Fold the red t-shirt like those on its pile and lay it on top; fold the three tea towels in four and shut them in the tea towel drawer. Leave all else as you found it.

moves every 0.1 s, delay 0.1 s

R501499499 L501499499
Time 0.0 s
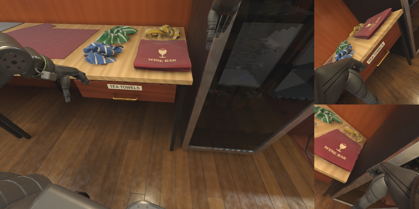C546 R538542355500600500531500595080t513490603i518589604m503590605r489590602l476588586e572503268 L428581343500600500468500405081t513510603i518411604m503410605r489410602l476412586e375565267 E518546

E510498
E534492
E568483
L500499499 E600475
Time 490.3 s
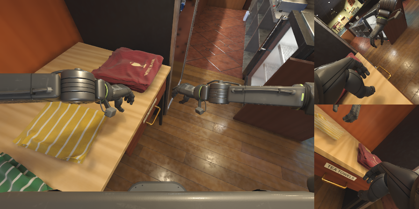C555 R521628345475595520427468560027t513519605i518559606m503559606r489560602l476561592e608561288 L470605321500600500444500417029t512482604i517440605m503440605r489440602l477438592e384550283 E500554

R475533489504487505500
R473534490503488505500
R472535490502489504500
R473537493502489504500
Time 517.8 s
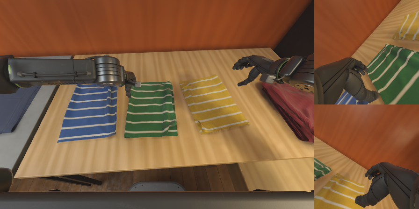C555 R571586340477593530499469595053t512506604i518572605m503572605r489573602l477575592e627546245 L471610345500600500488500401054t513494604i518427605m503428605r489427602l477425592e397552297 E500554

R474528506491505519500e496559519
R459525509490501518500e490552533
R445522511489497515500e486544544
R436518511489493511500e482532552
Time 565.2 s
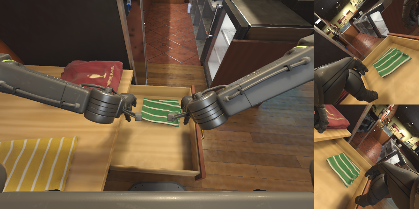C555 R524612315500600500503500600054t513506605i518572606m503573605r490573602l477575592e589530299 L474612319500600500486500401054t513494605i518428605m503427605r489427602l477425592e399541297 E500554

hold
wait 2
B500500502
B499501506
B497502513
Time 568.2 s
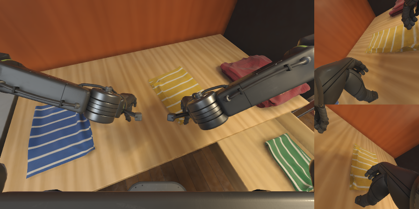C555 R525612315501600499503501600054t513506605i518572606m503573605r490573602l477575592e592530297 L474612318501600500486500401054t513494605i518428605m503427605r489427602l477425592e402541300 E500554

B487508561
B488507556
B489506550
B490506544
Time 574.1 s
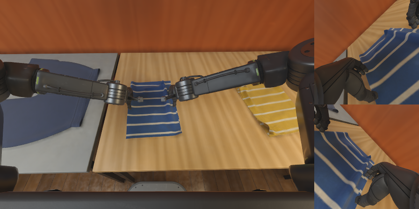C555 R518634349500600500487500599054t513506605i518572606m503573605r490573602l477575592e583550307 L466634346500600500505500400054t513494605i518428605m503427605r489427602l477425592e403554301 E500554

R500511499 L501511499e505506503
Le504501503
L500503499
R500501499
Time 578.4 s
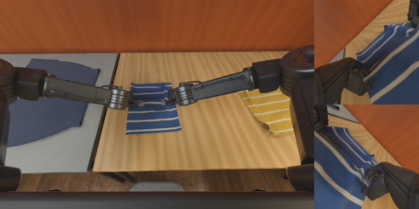C555 R518639349499600500487500599007t515539597i517556603m503562603r490567602l477568592e583555307 L466639345500600500505500400009t515462598i517444603m503438604r489434602l477432592e405557302 E500554

R500502494t500500502i500490498m500495500l500492500 L500502494t500497500i500510498m500505500r500508500l500507500
R500502494t499489506i500496500m500501501r500499500l500499500 L500502494t499508505i500503500m500499501r500501500l499500500
R501503495t498478509i500502501m500504502r500503500l500503500 L500503495t498519507i501496501m500496501r500496500l500496500
R501503495t498475508i500505501m500505502r500504500l500504500 L500503495t498523507i501493502m500495502
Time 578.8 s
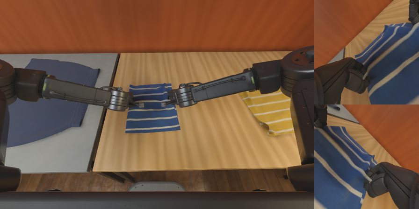C555 R518639348499600501487499599000t515543596i518555604m503555604r490557602l477558592e583555307 L466639344501600500505500400001t515459598i517446604m503445604r489444603l477442592e404557302 E500554

R502503494t498483504i500503501m500501501r499500500l500500499 L500502494i501495502m500498502r500499500l500500499
R502503494i500502501r500499500l500499500 L500503495t499512502l500501500
R501504495t499499501m501500500r500495500l500495500 L500504495t499501501i500499501m500499501r500505500l500505500
R501504495t501515497i500493499m500497499r500495500l500495500 L500504495t501486497i500506499m500503499r500506500l500506500
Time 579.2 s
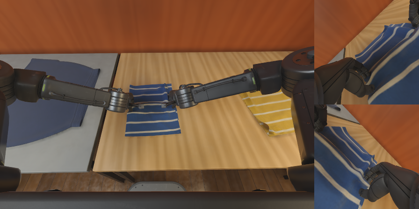C555 R518639347499600501487499599024t513522604i518559605m503559605r489559602l477560592e584555307 L466639343501600501505501400025t513479604i518443605m504441605r489441603l477440592e404557302 E500554

R501504494t503530488i499484495m500492497 L500504494t503471490i500514496m500507498
R502503495t506539477i499477491m500488495 L500504494t505461479i499522491m500512495r500503500
R502502495t505529481i499481492m501490496r500497500l500497500 L500503494t505469480i499519491m500511496r500503500l500502500
R502502495t504523485i500482493m501491497 L500502494t504473483i500518492l500502500
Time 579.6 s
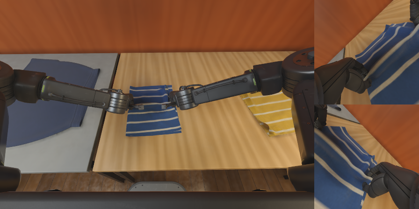C555 R518639345499600501487499599000t514540599i517552603m503554603r489554602l477556592e584556307 L467639342501600500505500400002t514462600i517449604m504446604r489447603l477445592e404558302 E500554

R501502494t505523485r500497500 L500502494l500502500
R501503494t505523484i501481492m501490496r500498500l500498500 L500503494t505474482i500520492m501508497r500502500l500502500
R501503494t505524483i500479491m500489496r500497500l500497500 L501503495t503473482i495520492m500510497r500503500l500503500
R501503495 L500503495
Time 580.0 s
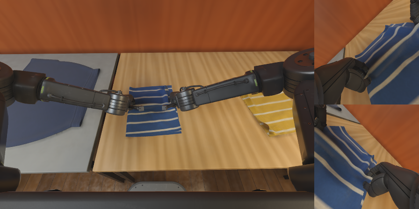C555 R518639344499600501487499599000t513542599i516553604m504553604r489551602l477553592e585556306 L467639340501600501505500400000t515460600i523449604m504447604r489449603l477448592e403558301 E500554

R502503496t506524483 L500503495t504473481i496521491m500511496l500502500
Rm501489496 Li500524490m501511496r500502500l500502500
R500503497t505525483r500499500
Ri500478491l500499500 Lt506473481
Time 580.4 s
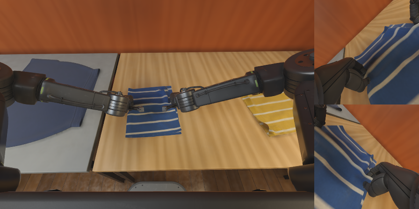C555 R518639343499600501487499599000t513542599i516553604m503552604r489549602l477550592e585556306 L467639339501600501505501400000t512459600i516447605m502449604r489452603l477451592e403558301 E500554

Li500525489m501511496r500501500l500501500
Rt505525482i499477490m501488495r500499500l500499500 Lm501511495
Rl500499500 Lt506472480r500501500
Rt503526481r500499500 Lm502512495l500501500
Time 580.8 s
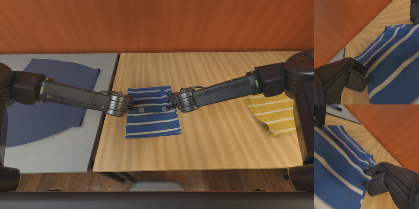C555 R518639343499600501487499599000t516542600i520552604m503551604r489548602l477550592e585556306 L467639339501600501505501400000t513459600i518448605m502449605r489453603l477452592e403558301 E500554

Ri497477490
Lm501512495
hold
Rl500499500
Lr500501500
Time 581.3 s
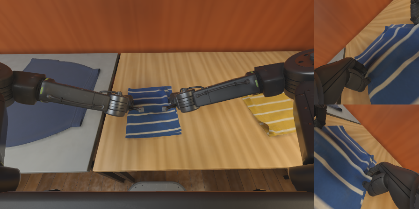C555 R518639343499600501487499599000t515542600i519552605m502551604r489547602l477548592e585556306 L467639339501600501505501400000t514459600i518448605m503449605r489454603l477453592e403558301 E500554

R501503499r500499500 L500502499
R501501499 L500500499
R501497499 L500497499
R501492499 L500492499t505471479
R501486499t504527481 L500486498i498525488
R500482498m501489495 L500482498
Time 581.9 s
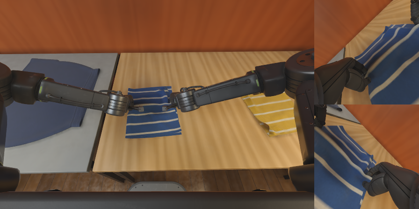C555 R518638342499600500487500599000t515542600i519552605m502551604r489546602l477548592e586555306 L467638339500600500505500400000t514459600i518448605m503449605r489455603l477453592e403557301 E500554

R500480499500500499500i497476489 L500480499l500501500
R500480499 L501480499
R500481500t504527480m502488495e500485499 L501481499499500500500e499486499
R500481500r500499500l500499500 L500482500
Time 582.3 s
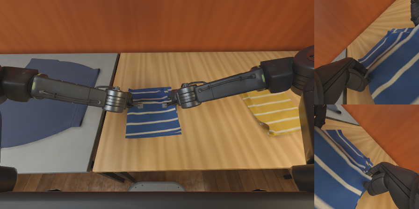C555 R518633342500600500487500599000t515542600i520552605m502551605r489546602l477548592e587552305 L467632339501600500505500400000t513459600i518448605m503449605r489455603l476454592e401554300 E500554

R500484499499500500500 L500484500
R500487499 L500487499
R500492499 L500491499500500501500
R500495499t503528480
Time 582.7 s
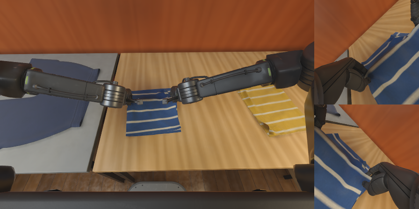C555 R518628342500600499487501599000t516542600i520552605m503551605r489545602l477547592e587548304 L467627339501600499505499400000t513459600i518448605m503449605r489455603l476454592e401551299 E500554

hold
hold
Ri496475489m501487494
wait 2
Rt504529479i497475488r500499500l499499500
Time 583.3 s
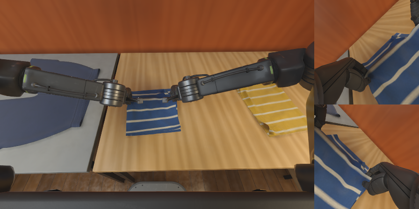C555 R518626342500600499487501599000t515542601i519552606m504550605r489545602l477547592e587547304 L467626339500600499505499400000t513459600i518448605m503449605r489455603l476454592e401550299 E500554

hold
Ri497474488
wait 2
R500497499t504529478 L500497499
R500494499 L500494499
R500489499 L500488499
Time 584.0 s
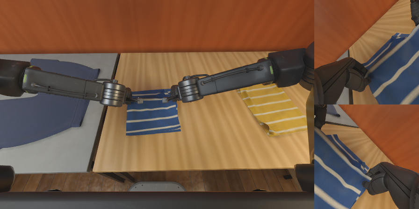C555 R518626342500600499487501599000t515542601i519552606m504550605r489544602l477546592e587547304 L467626339500600499505499400000t513459600i518448605m503449605r489455603l476454592e401550299 E500554

R500483498 L500483498
R500476498 L500476497
R500470497e503481495 L500471497e496483494
R500467496501500500500e503478494 L500467496e496481493
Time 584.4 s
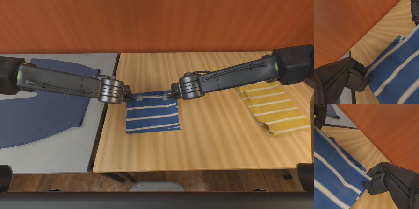C555 R518622342500600499487501599000t515542601i519552606m504550605r489544602l477546592e588544303 L466622339500600499505499400000t513459600i518448605m503449605r489455603l476454592e400548298 E500554

R500465496 L500465496501500500500e496480493
R500465495 L500465495e495481492
R500465494 L500465494e494481491
R501465492500501500500 L501466492500501500500e495483491
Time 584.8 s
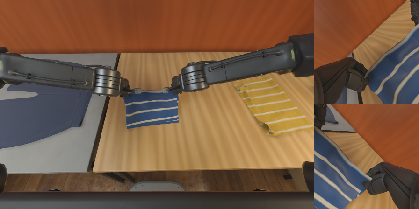C555 R518611341500600500487500599000t515542601i519552606m504550605r489544602l477546592e589537301 L466611338500600500505500400000t513459600i518448605m503449605r489455603l476454592e398542296 E500554

R502466489500503500500 L503466491500503500500e496482491
R505466485500504500500 L505466488500504500500e497477490
R506467480500504499500 L507466486500505500500e501472490
R508467477500505499500 L509468483500505500500e503472490
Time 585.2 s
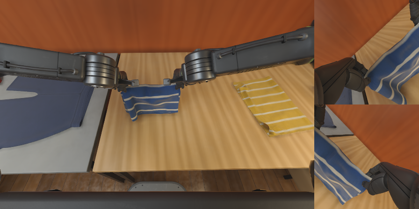C555 R519600338500600500489500599000t515542601i519552606m504550605r489544602l477546592e591531298 L467600335500600500503500400000t513459600i518448605m503449605r489455603l476454592e397535293 E500554

R510469475500505500500 L510469481500504500500e505470490
R510472475500504500500e509480482 L510473482500504500500e506471490
R509477478500503500500e506478482 L509477484e506476491
R507483483e503481486 L507483487500502500500e504484494
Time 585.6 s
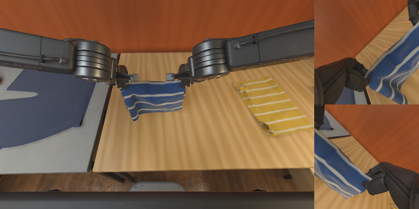C555 R521590331500600501494499600000t515542601i519552606m505550605r489544602l477546592e595525293 L470590330500600500498500400000t513459600i518448605m503449605r489455603l476454592e398526289 E500554

R504488488 L505488491e503491497
R502493493499501500500 Le501495498
L501497497
hold
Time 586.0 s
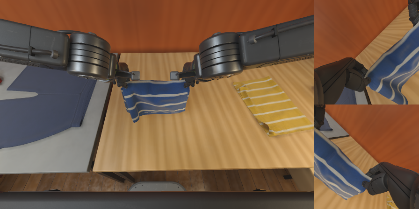C555 R523586327500600501496499600000t515542601i519552606m505550605r489544602l477546592e596520289 L472586327500600500496500400000t513459600i518448605m503449605r489455603l476454592e399522288 E500554

L500499498500501500500
hold
L500499499
hold
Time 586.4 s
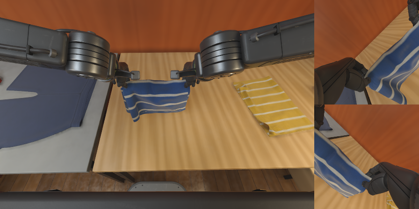C555 R523586327500600500497500600000t515542601i519552606m505550605r489544602l477546592e596520288 L472586327500600500496500400000t513459600i518448605m503449605r489455603l476454592e399521288 E500554

hold
hold
hold
hold
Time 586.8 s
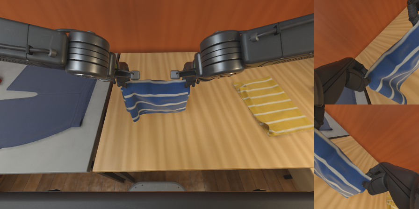C555 R523586327500600500496500600000t515542601i519552606m505550605r489544602l477546592e596520288 L472585327500600500496500400000t513459600i518448605m503449605r489455603l476454592e399521287 E500554

hold
hold
hold
hold
